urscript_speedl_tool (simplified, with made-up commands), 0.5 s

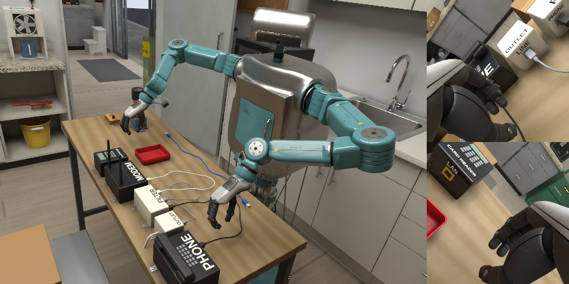R -283 593 1182, -5 100 8, -81 0 -58, 25, tips 15 27 124, 21 67 125, 4 67 125. L 86 592 666, 6 99 -8, 81 0 59, 25, tips 15 -27 124, 21 -67 125, 4 -67 125. Base. Camera 1520, 5 46 89, 99 -10 0

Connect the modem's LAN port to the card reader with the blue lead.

right: speedl(in_tool([0.000, 0.000, 0.000, 0.00, 0.00, 0.00]), a=5)
right: rq_move(190)
right: set_thumb([0.000, 0.000, 0.000])
right: set_index([0.000, 0.000, 0.000])
right: set_middle([0.000, 0.000, 0.000])
left: speedl(in_tool([0.000, 0.000, 0.000, 0.00, 0.00, 0.00]), a=5)
left: rq_move(189)
left: set_thumb([0.000, 0.000, 0.000])
left: set_index([0.000, 0.000, 0.000])
left: set_middle([0.000, 0.000, 0.000])
set_base([-0.063, -0.023, 0.001])
